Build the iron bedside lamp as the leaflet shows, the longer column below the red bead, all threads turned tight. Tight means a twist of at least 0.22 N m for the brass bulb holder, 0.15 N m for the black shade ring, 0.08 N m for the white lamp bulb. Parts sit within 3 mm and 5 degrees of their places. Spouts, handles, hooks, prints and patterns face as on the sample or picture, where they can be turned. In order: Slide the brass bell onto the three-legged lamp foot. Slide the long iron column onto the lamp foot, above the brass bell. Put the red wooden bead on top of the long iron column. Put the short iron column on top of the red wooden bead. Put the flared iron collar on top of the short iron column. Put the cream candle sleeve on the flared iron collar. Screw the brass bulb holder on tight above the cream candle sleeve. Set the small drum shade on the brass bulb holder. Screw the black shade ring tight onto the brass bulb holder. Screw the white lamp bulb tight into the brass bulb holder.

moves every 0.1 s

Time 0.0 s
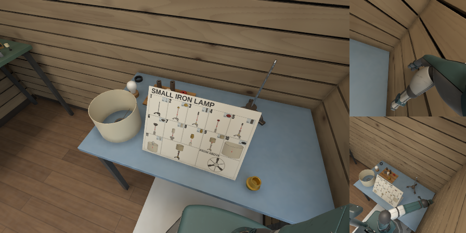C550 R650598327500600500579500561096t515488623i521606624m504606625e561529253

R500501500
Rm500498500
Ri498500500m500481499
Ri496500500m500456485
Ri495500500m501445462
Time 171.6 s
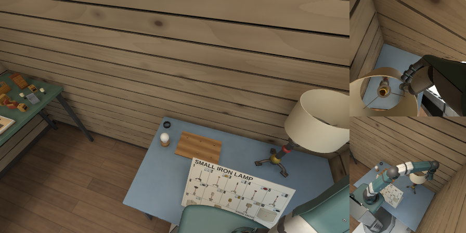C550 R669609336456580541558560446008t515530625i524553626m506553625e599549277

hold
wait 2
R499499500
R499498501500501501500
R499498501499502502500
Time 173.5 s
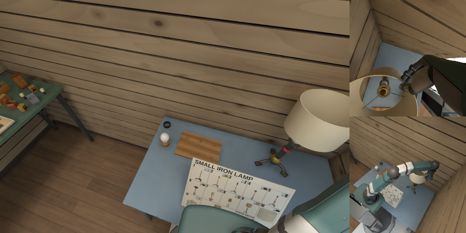C550 R668610336456579542554561442007t515530625i524553626m506553624e599549278

R500506500
R500507500
R500507500
R500507500t500506498m500497498
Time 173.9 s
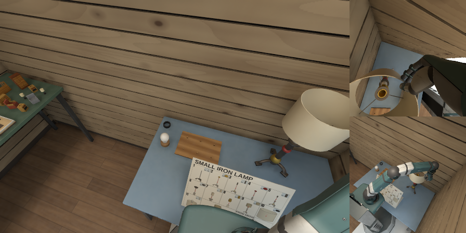C550 R668612336456579542554561442006t515532624i524553625m506552624e599549278

R500506500t500504499m500498499
R500505500
R500504500
hold
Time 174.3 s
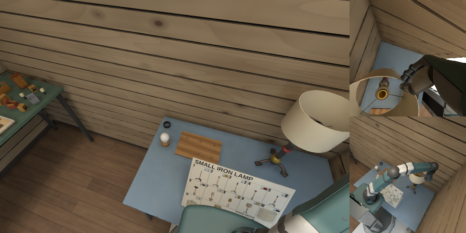C550 R668614336456579542554561442007t515531624i524553625m506553624e600550278

Rt501506498i499497499
Rt501507498i499496499m500496498
Rt501508498
hold
Rm499495498
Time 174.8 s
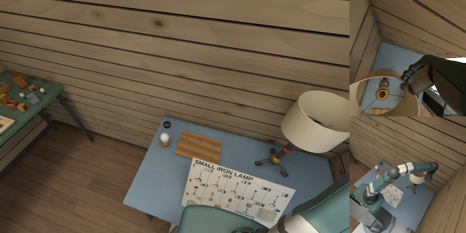C550 R668614336456579542554561442006t515531624i524552626m507553624e600550278

R500502499
R500504499
R500507500500501501500
R500509501499501502500
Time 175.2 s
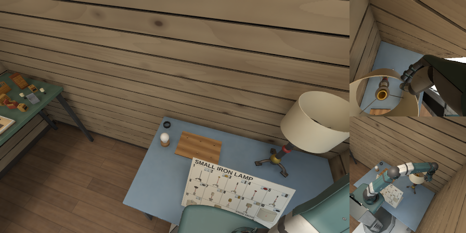C550 R669616336456579542554561441006t515531624i524552626m506552624e600550279

R500509501
R501507500
R500505499
R500504499
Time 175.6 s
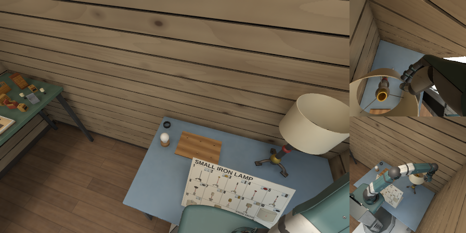C550 R669618336455579541553561441006t515531624i524552626m506552624e601551279

hold
R500502500
hold
hold
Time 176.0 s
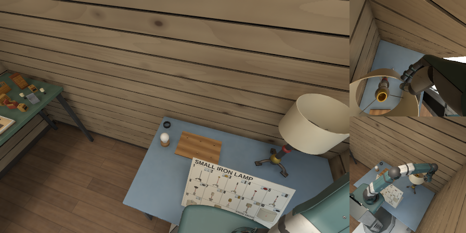C550 R669619336455579541553561441006t515531624i524552626m506552624e601551279

Rt501506499i499497499m500497499
Rt500502500i500499500m500499500
Rt500499500i500501500m500501500
Rt500497500i500504500m500503500
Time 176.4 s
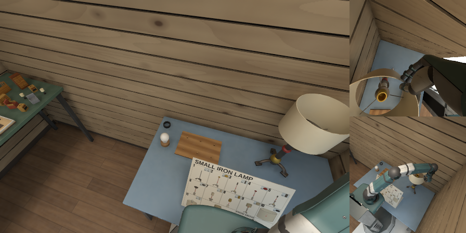C550 R669619336455579541553561441008t515530624i524553626m506552624e601551279

Rt500495500i500506500m500506500
Rt500491500i500511499m500513501
Rt501496500i500513500m500512501
Rt501501500i500509500
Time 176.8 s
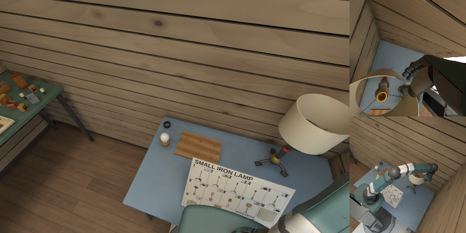C550 R669619336455579541553561441027t515523624i524566625m506565625e601551279

hold
Rt500502500
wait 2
R500496500t500495500i500505500m501506500
R499489500t500483500i500517500m501518500
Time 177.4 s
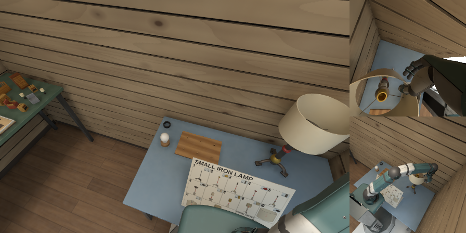C550 R669618336455579541553561441029t515525624i524569625m506568626e601551279

R497479500t500481500i500519500m500519500
R492470500502498498500
R479464502504494494500
R464462504507491491500
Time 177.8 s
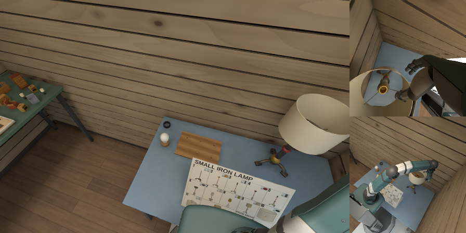C550 R664606337457580542557560445065t515507625i524587626m506587626e595546276

R450468512507490491500
R442478520506491493500
R440490527504494496500
R438498529503496499500
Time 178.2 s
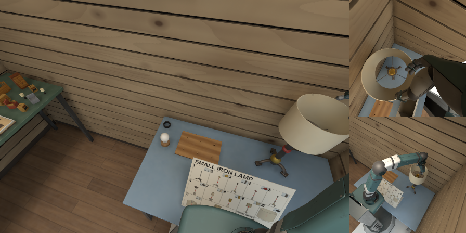C550 R641596344460580544570558458066t515506625i524588626m506587626e576534269

R437504528502497501500
R436507526501497502500
R435508523500497502500
R434509521500497502500
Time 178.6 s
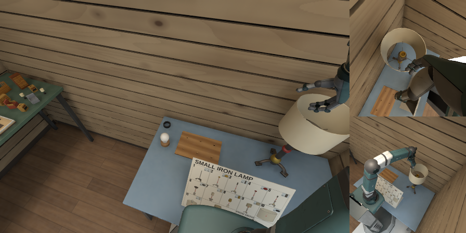C550 R614598355457579544571560462066t515506625i524588626m506587626e565531265

R434514520501495502500
R435519522501493501500
R441527527502490500500
R447534531503487499500
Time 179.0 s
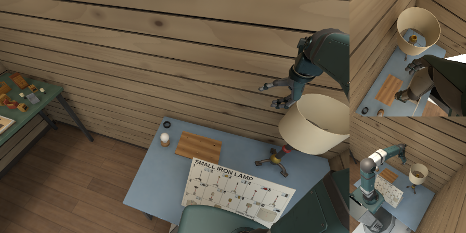C550 R587605364451577541574561471066t515506625i524588626m506587626e560531266

R453540536504484498500
R458544538505482497500
R461547540506482497500
R462547541507482497500
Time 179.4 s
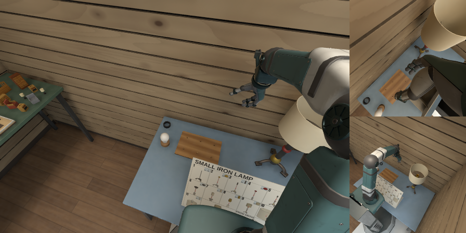C550 R568623379445577533580560495066t515506625i524588626m506587626e559535278

R462547540507482496500
R461547538507482496500
R459546536507482496500
R457546534506482496500
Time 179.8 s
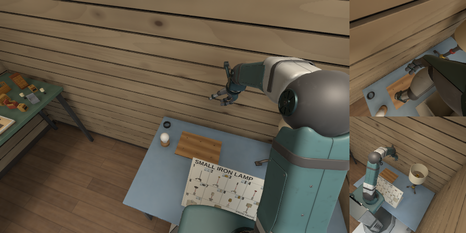C550 R551642395441577524581554523066t515506625i524588626m506587626e555543295

R455546533507483497500
R454546531507483497500
R452545529507483496500
R451545527507483496500
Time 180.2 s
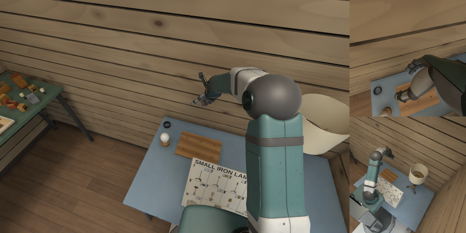C550 R531660407440579515574547548066t515506625i524588626m506587626e548557310

R451546525507483496500
R452548523508482495500
R453550521508480494500
R454553519509478492500
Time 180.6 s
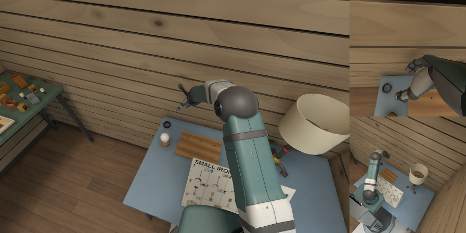C550 R511680417443582507560536571066t515506625i524588626m506587626e539575321

R458557516510475490500
R463560513510473488500
R468560511510473487500
R473559509511474487500
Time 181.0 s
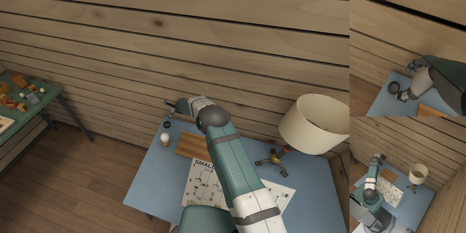C550 R495703422457590499532517593066t515506625i524588626m506587626e530599327

R480552506509479489500
R487542503506486492500
R494530501504492496500
R498520501
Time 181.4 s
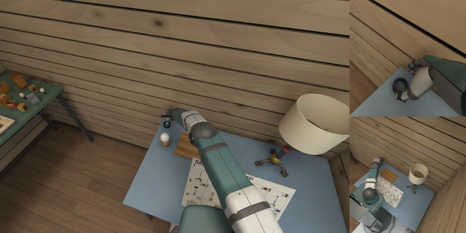C550 R489721424469595499511505599066t515506625i524588626m506587626e527619328

R500510501
hold
hold
R501506500
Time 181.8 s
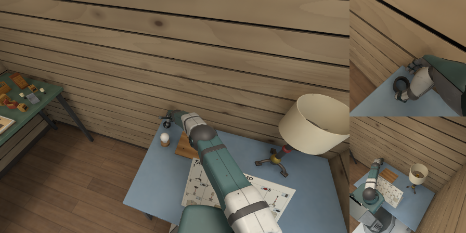C550 R489723424469595499510504599066t515506625i524588626m506587626e527622327

R501510500
R500513500
R500515500
R500514500
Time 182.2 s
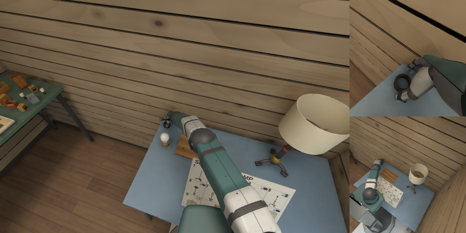C550 R489728424469595499510504599066t515506625i524588626m506587626e527628327

R501511500
hold
Rm500501500
R500504500
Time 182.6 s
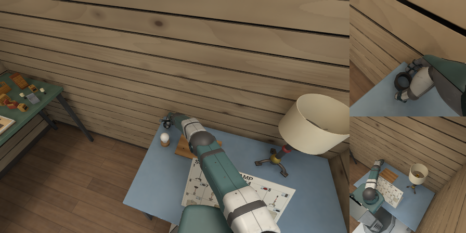C550 R489730424468595500510504599066t515506624i524588626m507586625e528631326

hold
Rm500502501
Rt500505500i500495500m500496501
Rm500495501
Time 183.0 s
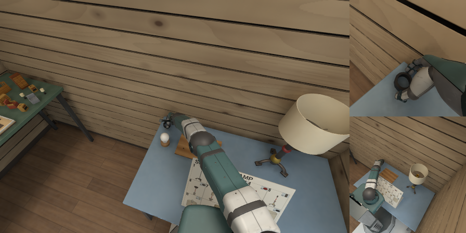C550 R489730424468595500510503599062t515508624i524585626m507585625e528631326

Ri500495500
Rt500504500i500495500m499495500
Rt500504500i500495500m499495500
Rt500504500i500495500m499495500
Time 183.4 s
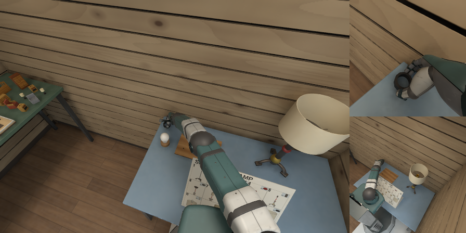C550 R489730424468595500510503599052t515513624i524579626m507582625e528631326

Rt500504500i500495500m499495500
Rt500499500i500499500m499495500
Rm500495500
Rm500495500
